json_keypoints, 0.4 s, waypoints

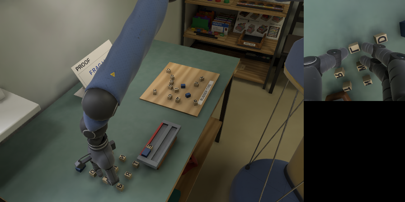R 907 99 36, 3 -2 -100, 49 -87 3, 24, tips 0 -24 176, 15 23 178, -15 22 178. Camera 783 595 797, -7 -75 -66, -99 14 -4
{"arm": {"points": [903.8, 101.4, 155.8, 896.2, 118.4, 35.2, 917.8, 79.8, 36.6], "thumb": [0.0, -24.1, 176.2], "index": [15.2, 23.0, 178.0], "middle": [-15.2, 22.5, 178.1]}}

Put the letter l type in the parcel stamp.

{"arm": {"points": [902.6, 101.4, 148.4, 895.2, 118.6, 27.8, 917.0, 79.7, 29.2], "thumb": [0.0, -24.3, 176.2], "index": [15.2, 23.2, 178.0], "middle": [-15.2, 22.7, 178.0]}}
